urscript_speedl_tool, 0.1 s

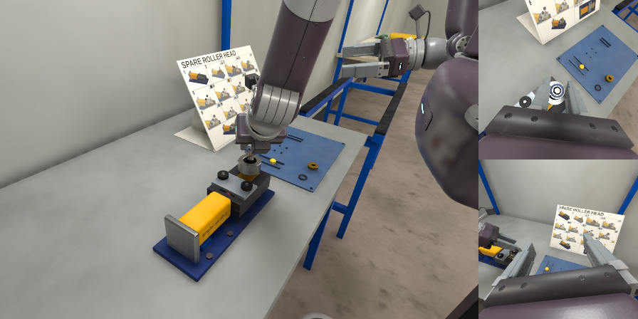R 273 131 668, -92 22 32, 26 -25 93, 94. L 47 298 532, -7 72 69, 99 0 11, 31. Base. Camera 448, 3 54 84, 100 -6 0

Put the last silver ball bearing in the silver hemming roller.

speedl(in_tool([0.000, 0.000, 0.000, 0.00, 0.00, 0.00]), a=5) # right
rq_move(0) # right
speedl(in_tool([-0.010, 0.001, 0.016, 0.00, 0.00, 0.00]), a=5) # left
rq_move(197) # left
set_base([0.000, 0.000, 0.00])
